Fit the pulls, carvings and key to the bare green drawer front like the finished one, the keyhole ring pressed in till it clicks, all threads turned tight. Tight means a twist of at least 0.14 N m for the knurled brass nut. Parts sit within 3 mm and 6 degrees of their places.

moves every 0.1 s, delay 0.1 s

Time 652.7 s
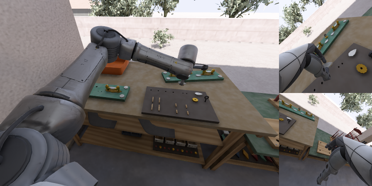C539 R651554270500600500549500587103t509490633i525612635m507613635r489613631e609484166 L559592394501600501455501411008t517466622i518433624m507451568r489453560e458526358 E529539

L444497502499529500500t500494498
L444500502499529499500t500494498
L444500503499529499500t500494498e440495488
L444500503499529499500t500494498e448492485
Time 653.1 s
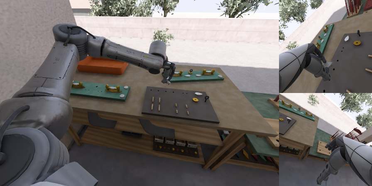C539 R652554270500600500549500587103t509490633i525612635m507613635r489613631e609484166 L536591395501600501422501437008t517466622i518433624m507451568r489453560e430524355 E529539

L443499503499529499500t500494498
L443500503499529500500t500494498
L445500503499529500500t500494498
L445500503498529500500t500494498
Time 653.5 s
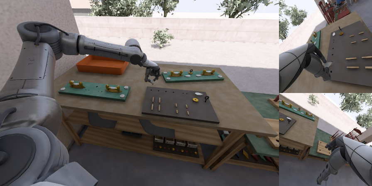C539 R652554270500600500549500587103t509490633i525612635m507613635r489613631e609484166 L512591397502600500403502475008t517466622i518433624m507451568r489453560e412523348 E529539

L445499502498529500500t500494498
L445499502498529500500t500494498
L445499501498530499500t500494498
L445499502498530499500t500494498e495509499
